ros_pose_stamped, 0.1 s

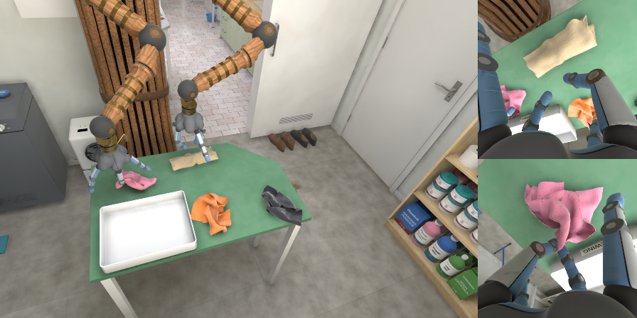R 524 -125 937, 0 0 -100, 97 24 0, 0, tips 0 -8 181, 123 0 175, 0 11 181, -115 0 177. L 441 200 999, 0 0 -100, -34 94 0, 40, tips 0 30 179, 146 0 158, 0 -30 179, -140 0 163. Base. Camera 1378 15 1860, -64 30 -70, 34 94 9
right_pose: {position: {x: 0.5243, y: -0.1251, z: 0.9368}, orientation: {x: -0.617, y: -0.787, z: -0.003, w: 0.001}}
right_gripper: {position: 0.0000}
right_thumb: {thumb_x: 0.0000, thumb_y: -0.0080, thumb_z: 0.1812}
right_index: {index_x: 0.1227, index_y: -0.0003, index_z: 0.1749}
right_middle: {middle_x: 0.0001, middle_y: 0.0115, middle_z: 0.1813}
right_ring: {ring_x: -0.1151, ring_y: 0.0001, ring_z: 0.1769}
left_pose: {position: {x: 0.4406, y: 0.1999, z: 0.9992}, orientation: {x: 0.173, y: -0.985, z: 0.000, w: 0.000}}
left_gripper: {position: 0.0402}
left_thumb: {thumb_x: 0.0000, thumb_y: 0.0301, thumb_z: 0.1790}
left_index: {index_x: 0.1458, index_y: 0.0004, index_z: 0.1578}
left_middle: {middle_x: -0.0001, middle_y: -0.0298, middle_z: 0.1788}
left_ring: {ring_x: -0.1399, ring_y: 0.0001, ring_z: 0.1628}
base: {forward: 0.0000, left: 0.0000, turn_left: 0.000}

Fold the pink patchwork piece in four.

right_pose: {position: {x: 0.5201, y: -0.1229, z: 0.9573}, orientation: {x: -0.589, y: -0.808, z: -0.002, w: 0.001}}
right_thumb: {thumb_x: 0.0000, thumb_y: 0.0130, thumb_z: 0.1684}
right_index: {index_x: 0.1288, index_y: -0.0003, index_z: 0.1706}
right_middle: {middle_x: 0.0001, middle_y: -0.0172, middle_z: 0.1632}
right_ring: {ring_x: -0.1159, ring_y: 0.0001, ring_z: 0.1770}
left_gripper: {position: 0.0401}
left_index: {index_x: 0.1450, index_y: 0.0004, index_z: 0.1587}
left_middle: {middle_x: -0.0001, middle_y: -0.0292, middle_z: 0.1787}
left_ring: {ring_x: -0.1456, ring_y: 0.0001, ring_z: 0.1572}
